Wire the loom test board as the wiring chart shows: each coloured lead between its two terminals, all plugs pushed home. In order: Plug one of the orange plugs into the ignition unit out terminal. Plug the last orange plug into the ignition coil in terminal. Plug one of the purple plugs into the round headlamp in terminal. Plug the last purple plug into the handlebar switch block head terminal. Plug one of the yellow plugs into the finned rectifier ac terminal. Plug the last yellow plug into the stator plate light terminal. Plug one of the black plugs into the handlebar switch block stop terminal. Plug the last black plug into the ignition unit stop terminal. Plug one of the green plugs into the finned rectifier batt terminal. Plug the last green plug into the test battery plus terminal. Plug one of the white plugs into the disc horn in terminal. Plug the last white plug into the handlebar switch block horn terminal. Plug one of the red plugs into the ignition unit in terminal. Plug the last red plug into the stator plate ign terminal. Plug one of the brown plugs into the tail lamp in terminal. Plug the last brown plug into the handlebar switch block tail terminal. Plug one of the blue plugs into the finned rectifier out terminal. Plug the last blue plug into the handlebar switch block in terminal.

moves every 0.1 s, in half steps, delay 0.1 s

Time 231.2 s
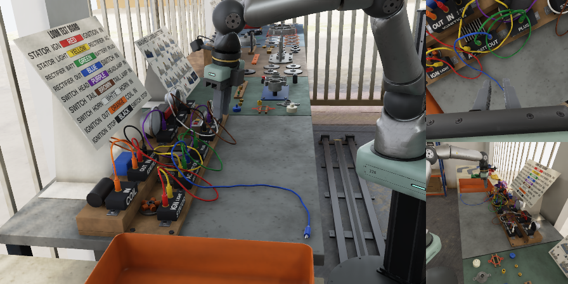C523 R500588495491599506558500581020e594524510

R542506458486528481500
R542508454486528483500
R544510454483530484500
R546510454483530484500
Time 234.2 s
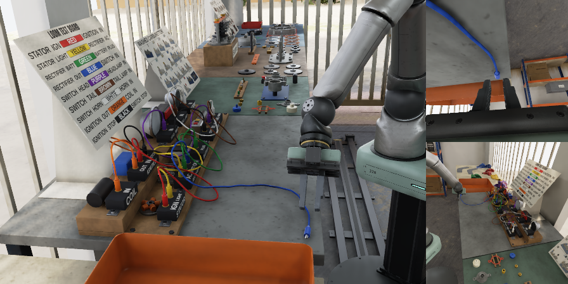C523 R541624444479567429596500472020e609518511

R491522463
R491524465
R491522471500502500500
R494520479
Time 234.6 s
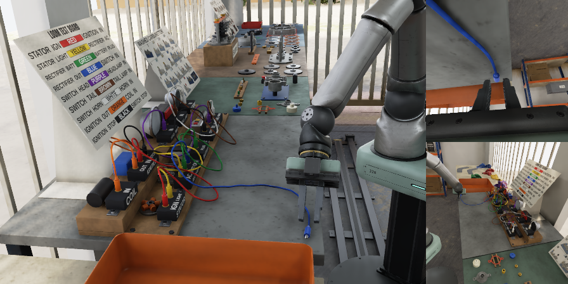C523 R540628436479567429596500472020e607522504

R497512488
hold
R500500500
hold
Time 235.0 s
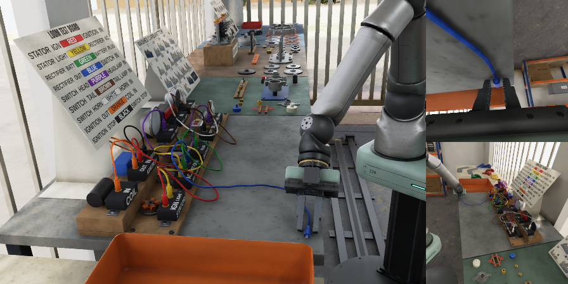C523 R539630434479567429596500471020e606524502

hold
R500500500500500500480
hold
hold
hold
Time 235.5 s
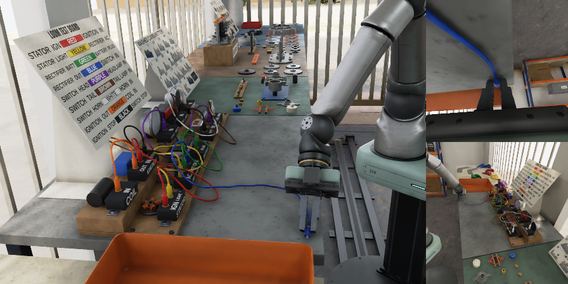C523 R539630434479567429596500471011e606524502

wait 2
R502480504508496499500
R503458510516490496500e516478528
R500442518523486494500e526478523
R498438524529484493500e531482517
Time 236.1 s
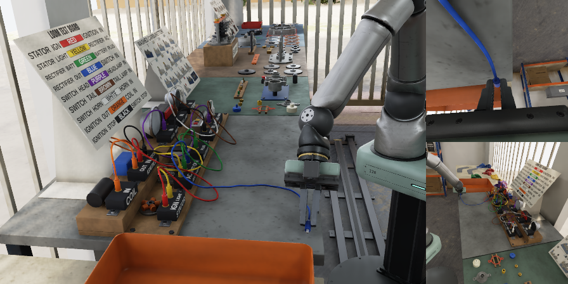C523 R539624436484573434597500476011e609520506

R495436532533484495500
R493438535533482495500
R490444539533480495500
R486448545532478497500
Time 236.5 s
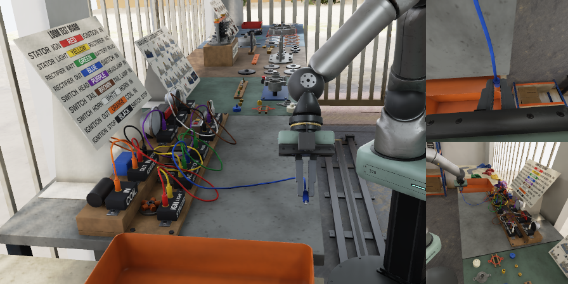C523 R538610443494587451599500489011e613518508

R483452551532478499500
R481458554530476501500
R479464556530474501500
R476468560530474501500
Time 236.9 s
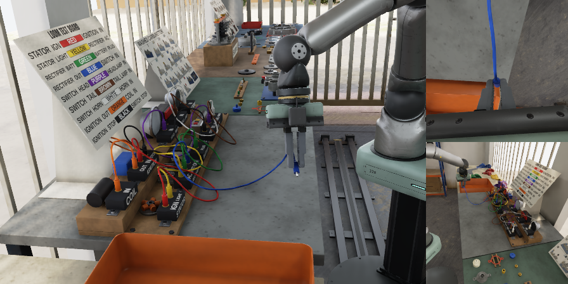C523 R534600454501596472600501506011e612519507

R474472562528474503500
R472474566526474504500
R467476571526474506500
R467480575525472508500
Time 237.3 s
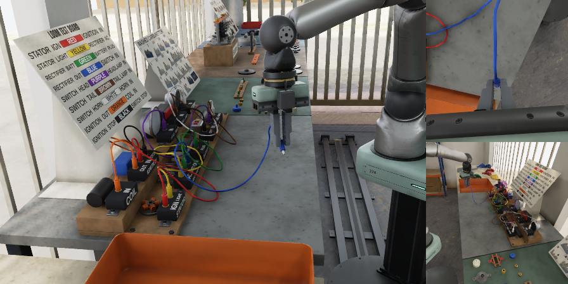C523 R528594469502600493597500526011e609520507

R466482581525472510500
R464484585523472510500
R462488589523472510500e503494512
R459490595521472512500e505492514
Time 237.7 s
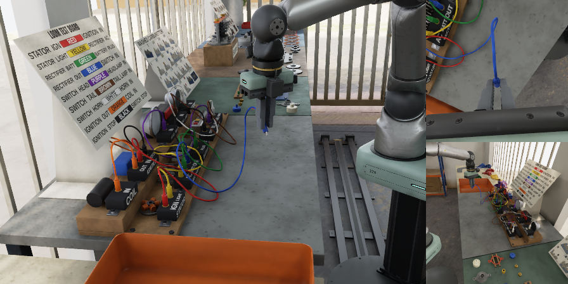C523 R520590487494599511589500546011e609518510

R461492599519472514500
R458494605519472514500
R458498605517472514500
R458500603515472513500
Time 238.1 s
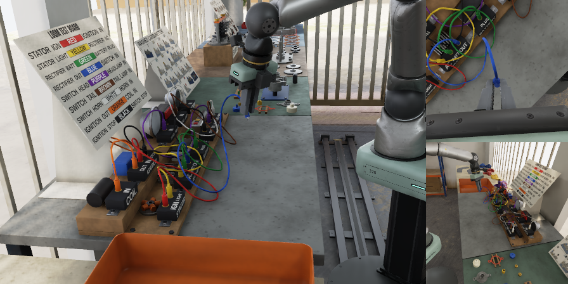C523 R511588510481595523576500565011e610515517

R458502603513474513500
R458504603513476513500
R460506603511476515500
R462510603509474515500
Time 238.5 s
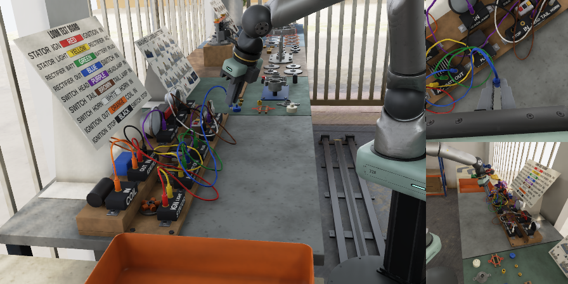C523 R502589533467590527562500579011e609512525

R460516601509474513500
R461522599509474515500
R463530595506474517500
R465536591506472517500
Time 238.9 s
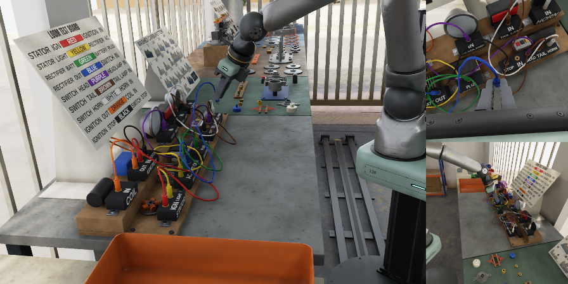C523 R494593555452584524545500590011e606511533

R469548575505472514500
R474554560503474514500
R482554543503478512500e467506547
R489554527503482510500e471506548
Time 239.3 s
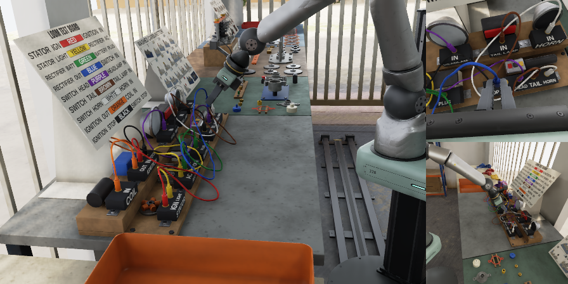C523 R488604571439578516525500597011e598512544

R495546514501488508500e479506550
R497538510500490504500
R500524500500494502500
hold
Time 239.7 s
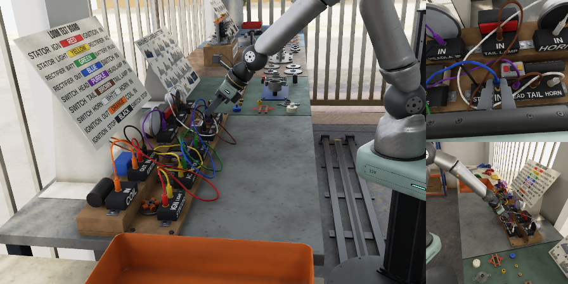C523 R487614574434575511517500599011e595514553

R500500498
hold
hold
R500506498
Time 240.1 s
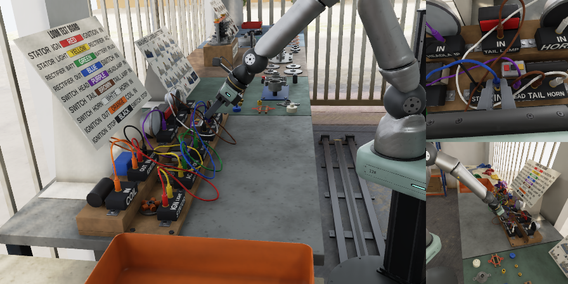C523 R487614574434574511516500599011e595514553

R502512500500500502500
R502514500
R500512500
R498514500
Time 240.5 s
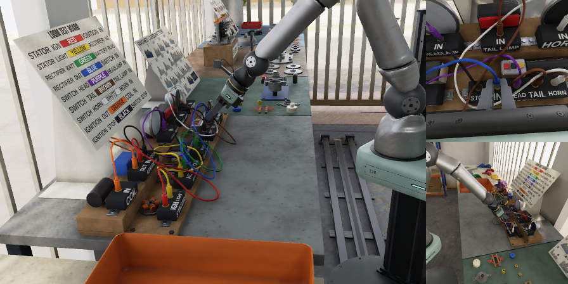C523 R487616574433574511516500599011e594514556

R500514500
R500514500
R500518498
R500522498
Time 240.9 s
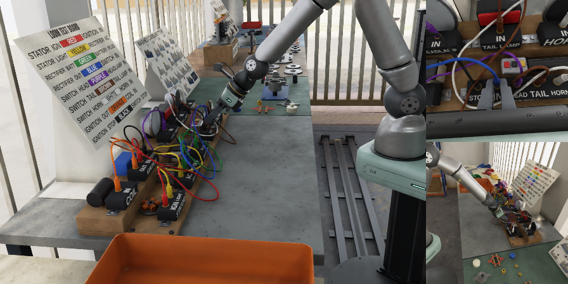C523 R487618574433573511516500599011e592515558

R500524498
R500524498
hold
hold
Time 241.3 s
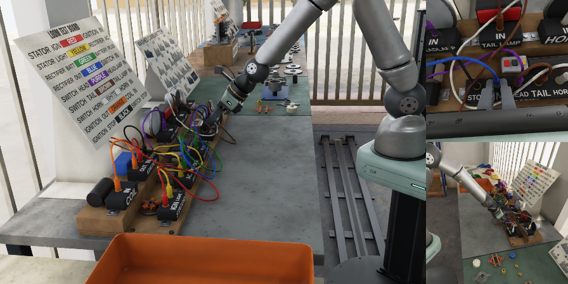C523 R487620574432572511517500599011e592515559

R500506498
R500498498
R500496498
hold
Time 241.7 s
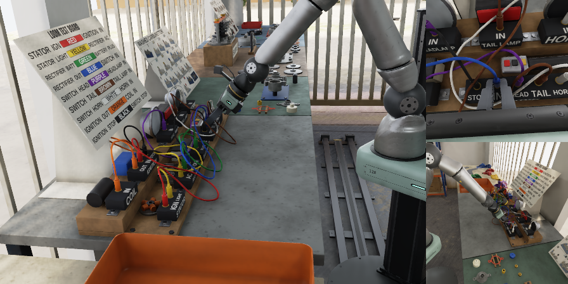C523 R487620574433574511516500599011e592515557

hold
R502496498500500500510
R502496498500500500509
R500498500
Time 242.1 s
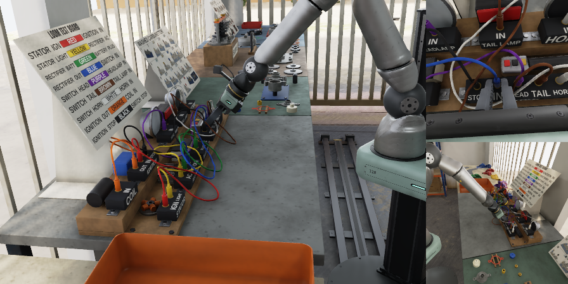C523 R487620574434574511516500599021e592515557

hold
hold
hold
R508476499
